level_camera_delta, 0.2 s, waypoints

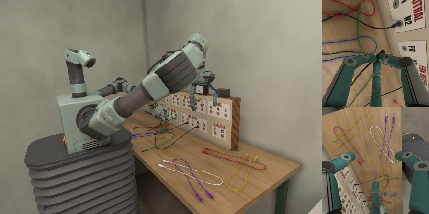R 158 178 735, 6 100 -1, -98 7 18, 95, tips 0 -56 146, 48 28 147, -47 28 147. L -1 403 1248, 42 82 39, 59 -58 56, 6, tips 0 17 147, 9 -1 142, -7 -1 142. Base. Camera 1330, -1 24 97, 100 6 0

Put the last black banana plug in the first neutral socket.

R500500500500500500501t500500500i500500500m499500500 L484498569501509499494t500499500i490502495m511503493 B500500500
